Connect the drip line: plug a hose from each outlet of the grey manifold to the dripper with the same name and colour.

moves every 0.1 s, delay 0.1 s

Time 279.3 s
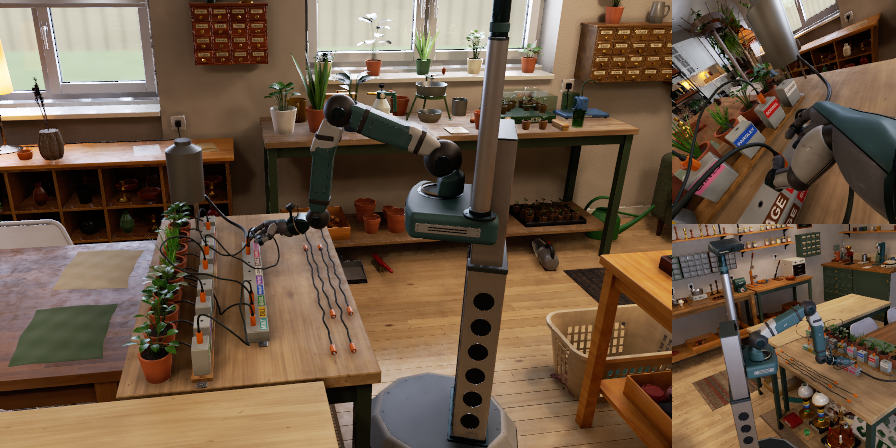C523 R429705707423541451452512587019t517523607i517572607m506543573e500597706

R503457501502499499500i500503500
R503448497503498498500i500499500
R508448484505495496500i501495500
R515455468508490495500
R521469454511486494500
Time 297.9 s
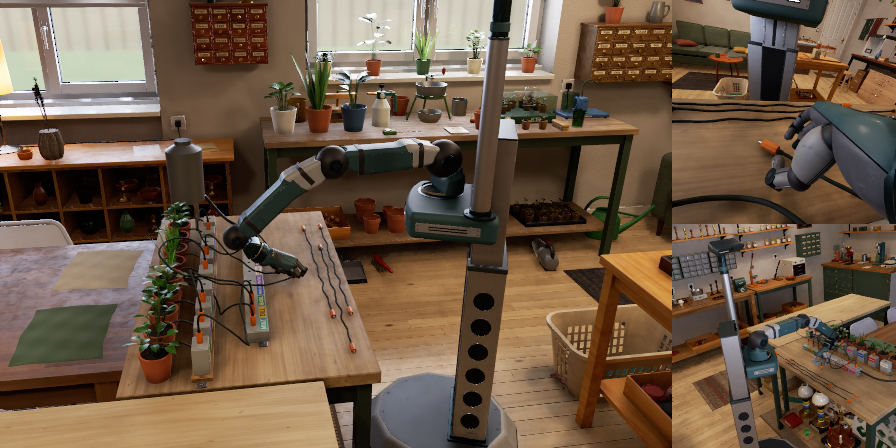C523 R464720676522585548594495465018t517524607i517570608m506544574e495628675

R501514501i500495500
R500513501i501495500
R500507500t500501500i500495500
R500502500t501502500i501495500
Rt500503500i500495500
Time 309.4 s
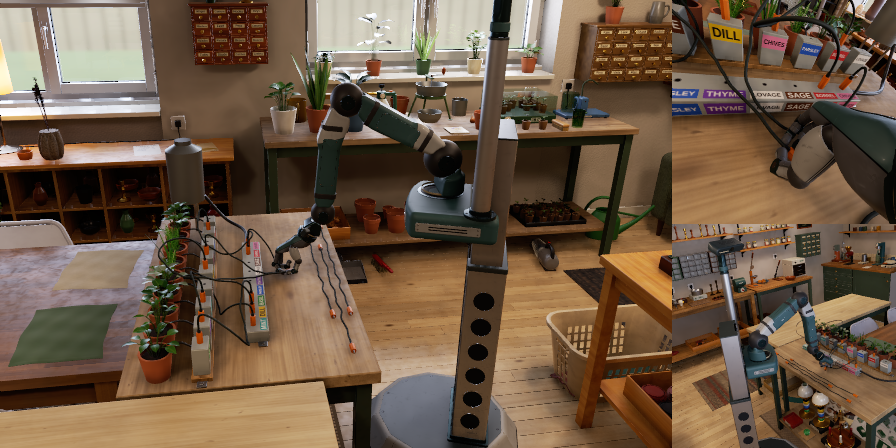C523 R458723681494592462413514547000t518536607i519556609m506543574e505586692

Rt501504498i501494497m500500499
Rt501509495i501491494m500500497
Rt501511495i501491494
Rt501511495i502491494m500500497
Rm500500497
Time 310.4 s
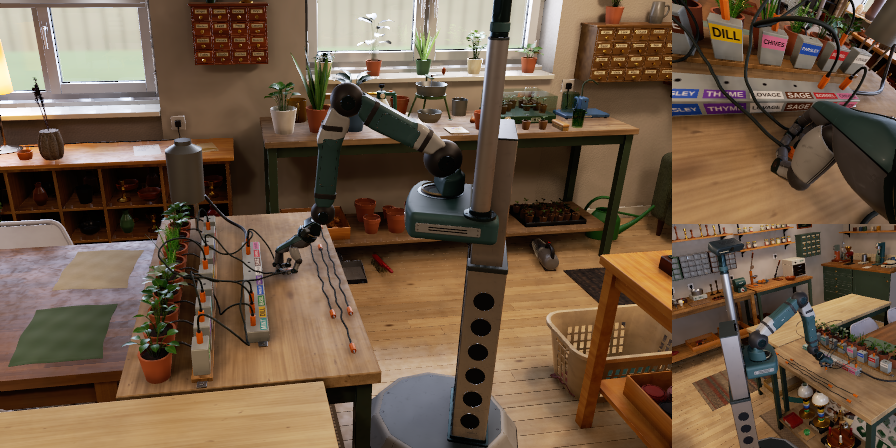C523 R458723681494592462413514547000t517536606i519553608m506544567e505586692

R499484499498503503500
R499473498496504505500m500501498
R498465497495505506500
R497455496494506508500
R496447495492507510500
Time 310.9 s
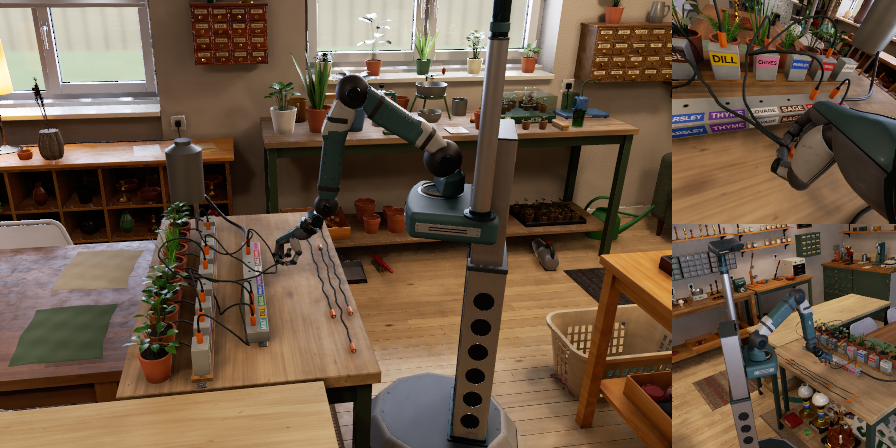C523 R457713680485590458414510551000t517536606i519553608m507545564e510578692

R494443492490508512500
R491444489487509513500t501510496i502491495m500500499
R486446485485509515500t501511494i502489493
R482449482483508517500t502513493i503488492
R479457479480507518500t502514492i503486491
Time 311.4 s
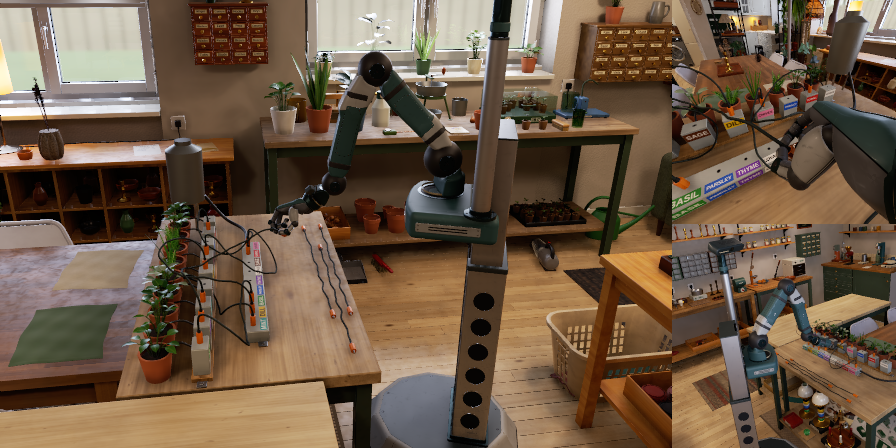C523 R451683675460574445422503562000t517537606i519553608m507545563e525563691

R478467478478506518500t502516491i503485490
R477481478477505518500
R476492477477503517500t502516491
R475507477476502517500
R477520478477500516500
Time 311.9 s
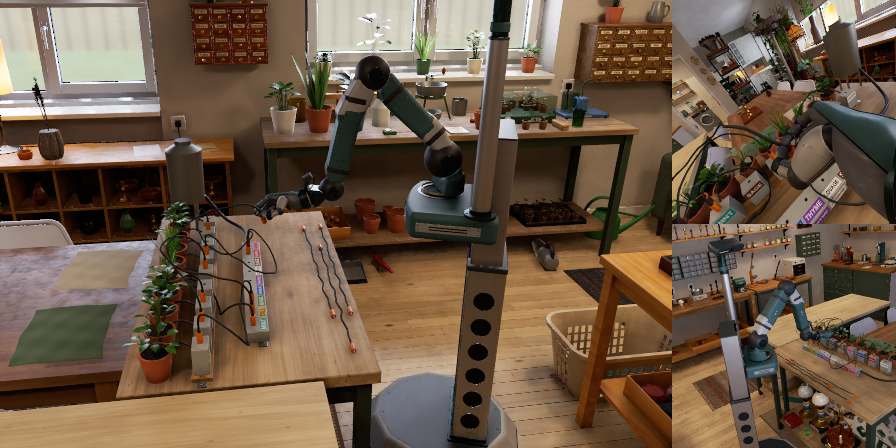C523 R437666662435527429427506568000t518537605i519552607m507545563e516572684

R482536484482500512500i503485490
R488546489487499508500
R494547495493500504500t502516491
R498544498497500502500
R499538500499500501500
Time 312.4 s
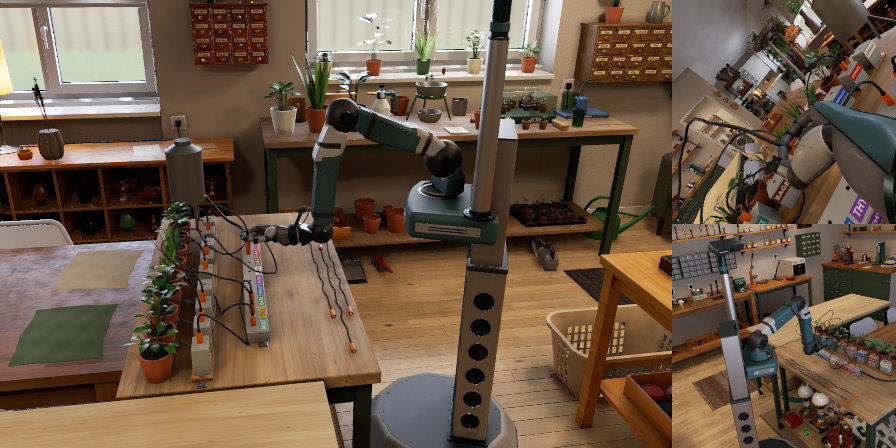C523 R430683656434499425425511566000t518538605i519552607m507545563e501596679

R500533500
R500528500499500500500
R500523500
R499517500
R499512500
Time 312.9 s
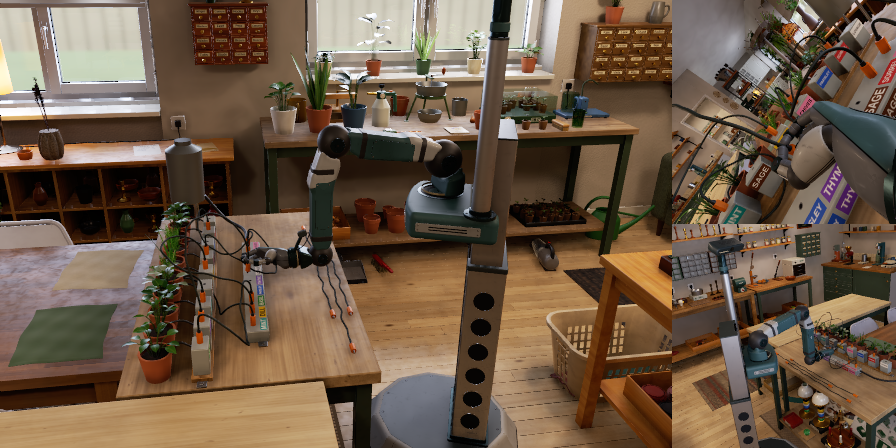C523 R430700655434496425425512565000t518538605i519552607m507545563e496614677

R500507501
hold
hold
R500499500
hold
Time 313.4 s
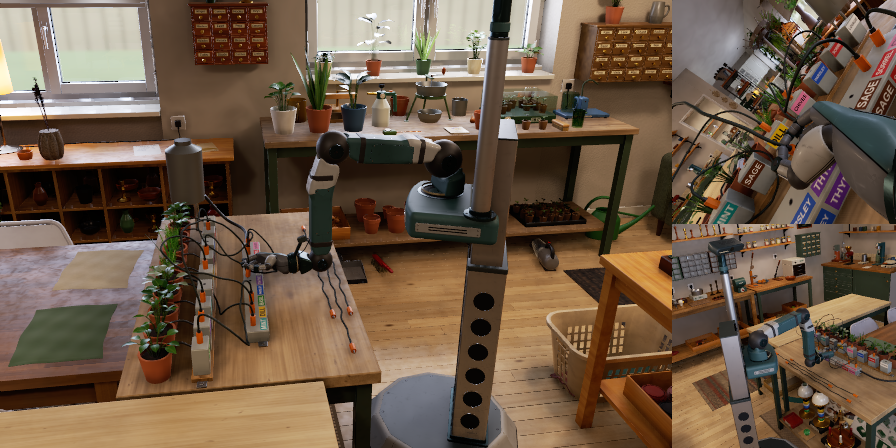C523 R430703655434496425425512565000t518538605i519552607m507545563e495617677

hold
hold
R500499499
hold
hold
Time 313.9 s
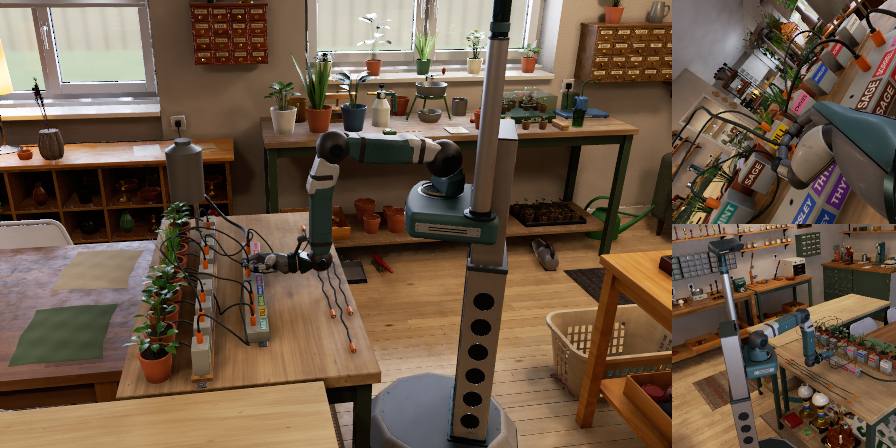C523 R430703655434496425425512565000t518538605i519552607m507545563e495617677

hold
R500501500500500497500
R500501500501500494500
R500501500501500491500
R500501500501500489500
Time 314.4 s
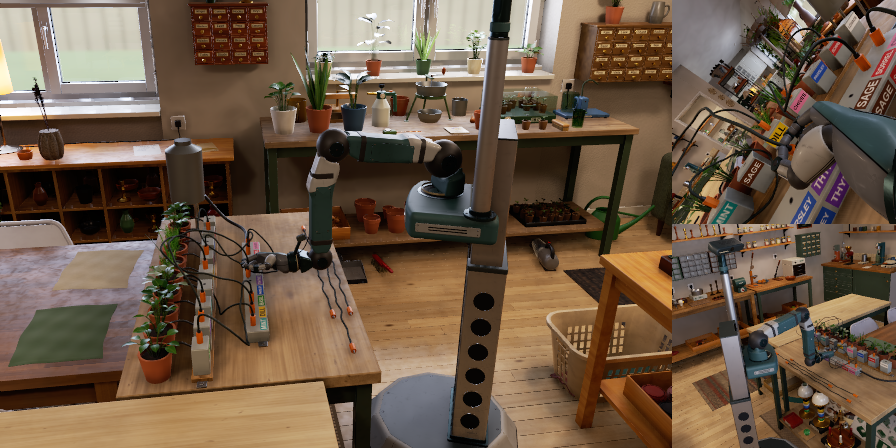C523 R430703655434500425426515565000t518538605i519552607m507545563e496615677

R501501499501500490500
R500500499501500492500
R500500500
hold
hold
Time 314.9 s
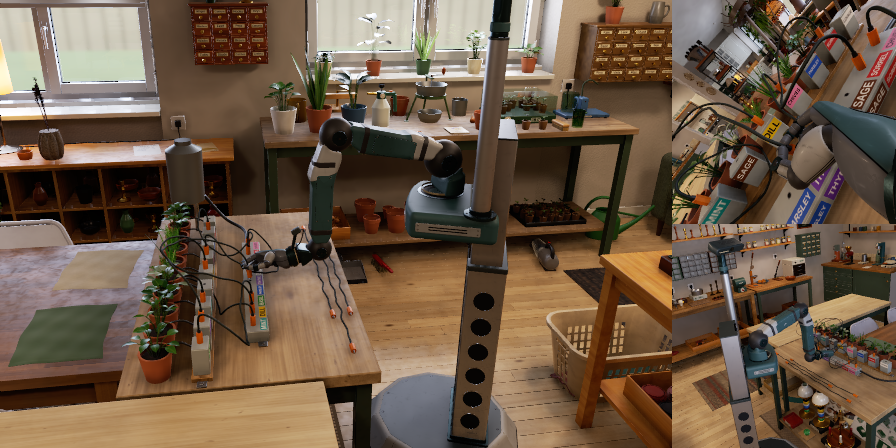C523 R430704655435510425429524565000t518538605i519552607m507545563e497607677

hold
R499500499
R499501499499500500500
R499503499
R500504500
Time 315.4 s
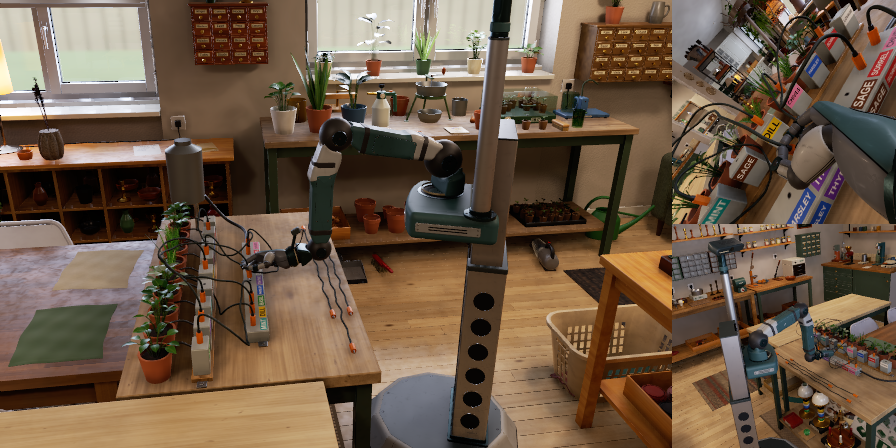C523 R430705655435510425429525565000t518538605i519552607m507545563e497608677

R500505500
R500505500
R501504500
R501503501
hold
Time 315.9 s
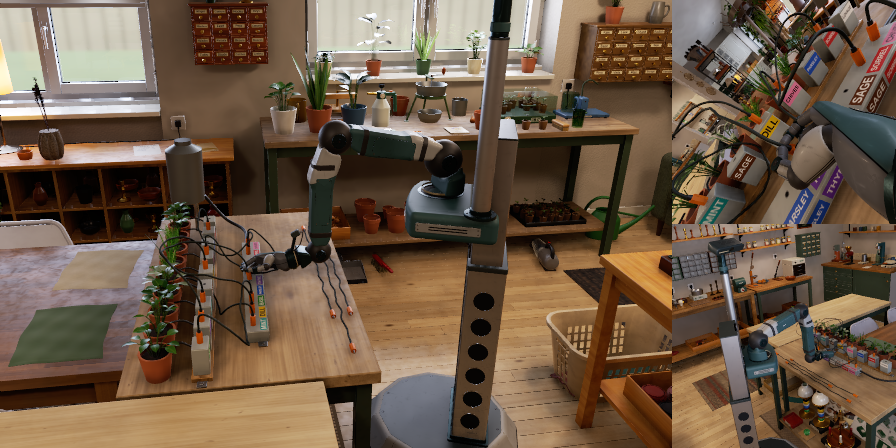C523 R430706654435510425428525565000t518538605i519552607m507545563e497610677

hold
hold
R501502501500500500500
R502502502502500501500t501514492i502487491
R502502504503500503500t501513493i502488492
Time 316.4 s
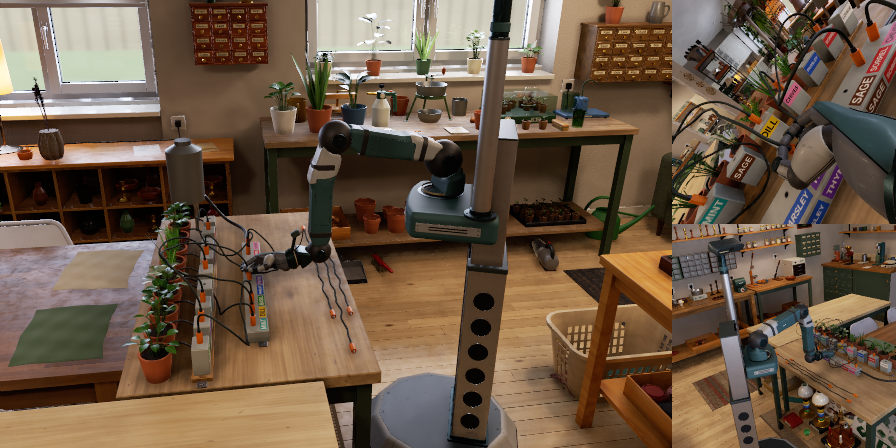C523 R430706655435510425428524565000t518538605i520552607m507545563e497610677

R502503505504500504500t501512494i502488493
R502503504504500503500
R502504503503500502500t501512494i502489493
R501506502t501511494
R501509502
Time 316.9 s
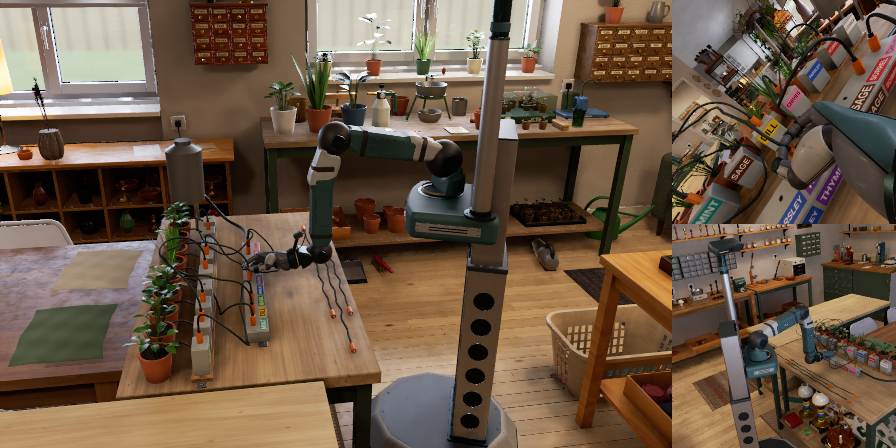C523 R430706656434511425427517566000t518537606i519552608m507545563e496611678

R501511501
R502513500i502490494
R501514500
R501514501
R501510501500500500500
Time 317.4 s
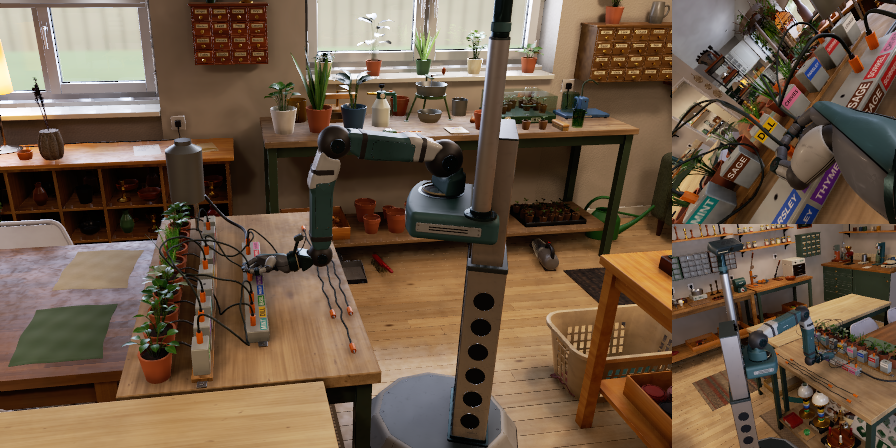C523 R430709656434511425427516567000t519536606i520552607m507545563e496614678

hold
hold
hold
hold
hold
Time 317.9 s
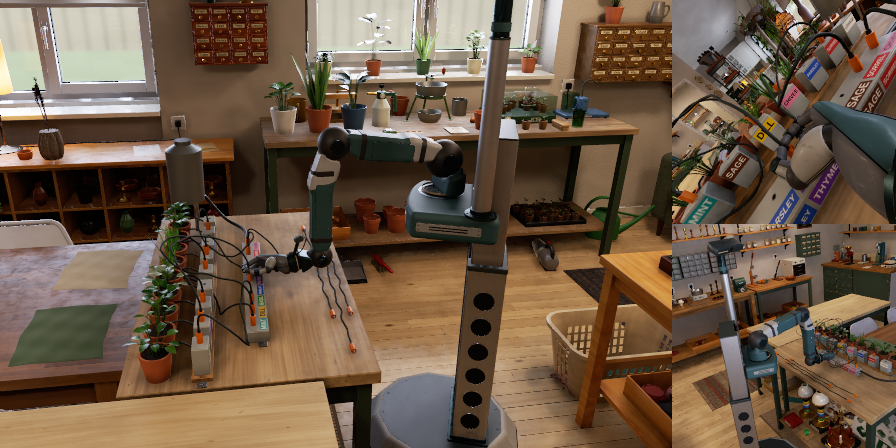C523 R430709656434511425427515567000t519536605i520552607m507545563e496614678

R500502500t500511495
R500495500t500508497i501495497m500500503
R503494504t499502499i499503499m500498507
R507493508499501500500t499498500i499508500m500500508
R512490513500502500500t500497501i499508500m500500506
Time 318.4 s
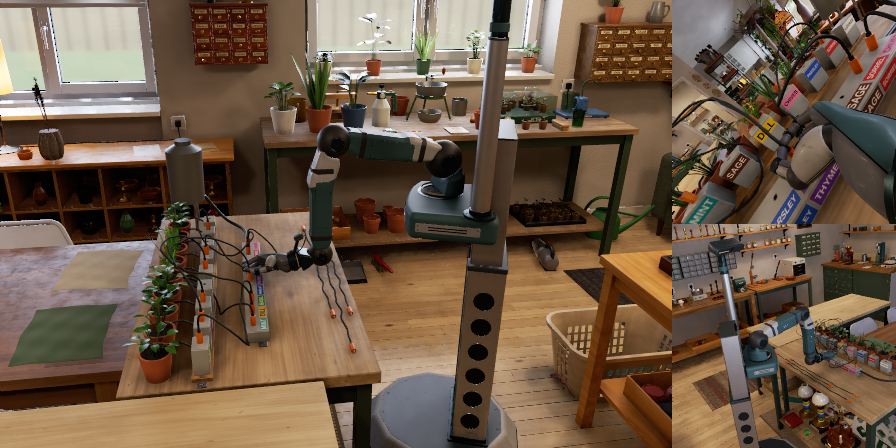C523 R431707657434511426428516567000t518536606i519555608m507543567e496611679

R515486515501502500500t500496501i499506501m500500503
R513477508506500498500t500498501m500500504
R511466498513497495500i499500500
R514454491519494493500
R520447486523491492500
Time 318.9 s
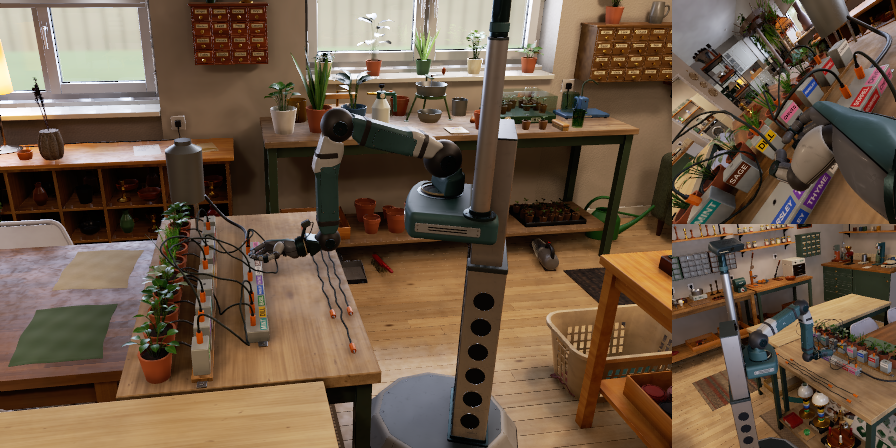C523 R437698661434521427428512569004t518533607i518561608m507544574e500598681

R530448480524487492500
R539455474523485492500
R547468469522482493500
R551480465522479493500
R551492463522478494500
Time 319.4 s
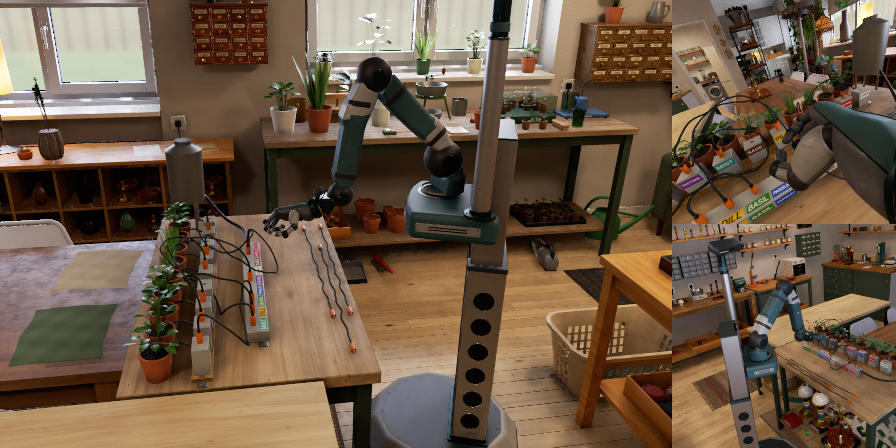C523 R454675651456558431415497552004t518533607i518561608m507544574e526564681

R549499461520476495500
R546510458518476496500
R543521457516476496500
R538536464512480497500
R534548475509484498500
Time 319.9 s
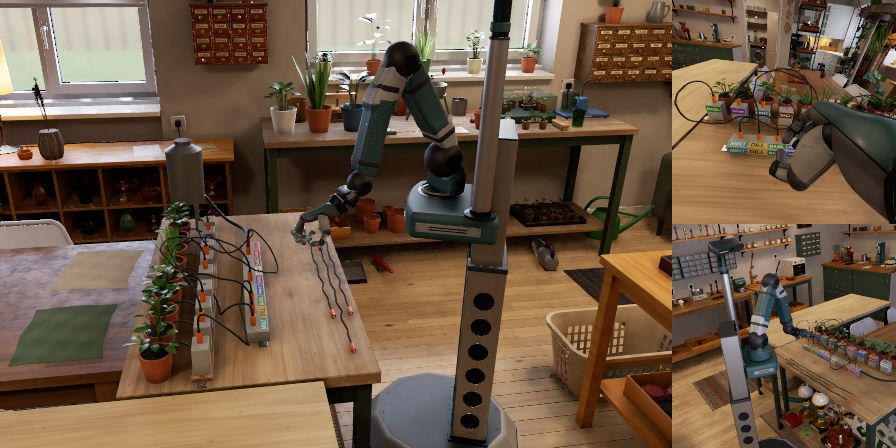C523 R480678633487583445401492512004t518533607i518561608m507544574e541555675

R528554487507488499500
R520554496506492499500
R512549499505494499500
R506544499505495499500
R502537498504496500500
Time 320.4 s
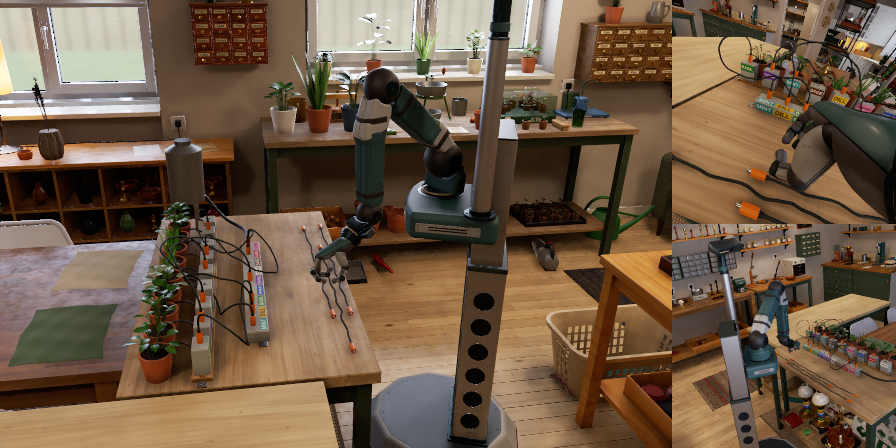C523 R493704628499590456401494491004t518533607i518561608m507544574e526572660

R501531499503497500500
R501523499502498500500
R500516500502499500500
R500508500501499500500
hold
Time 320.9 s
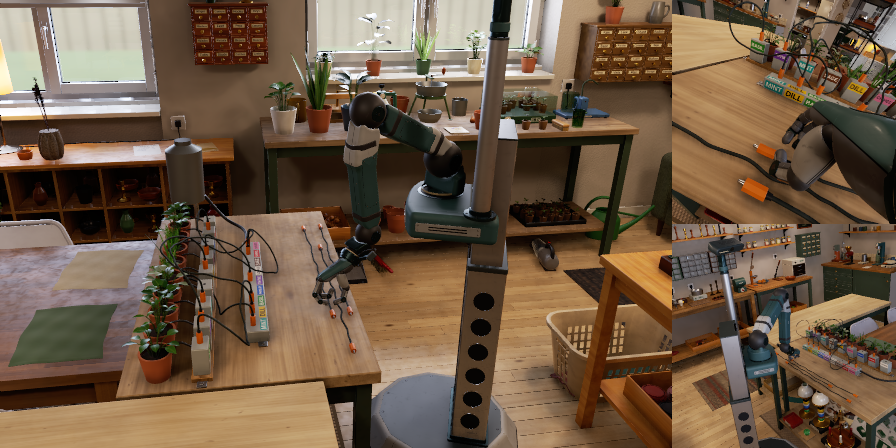C523 R494720627501592461401495485004t518533607i518561608m507544574e517586653

hold
R500500501
hold
hold
hold
R500500501
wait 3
R501508500
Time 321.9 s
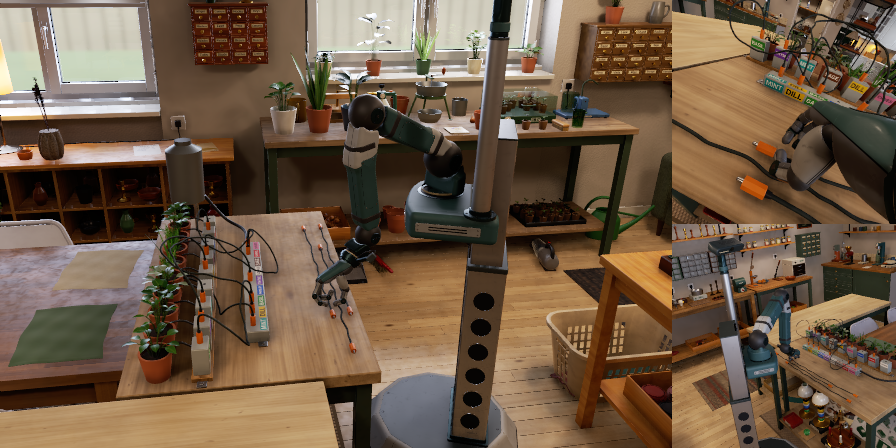C523 R494720628501592461401495485004t518533607i518561608m507544574e517586653

R501515499500500499500
R500514499
R500508500
hold
hold
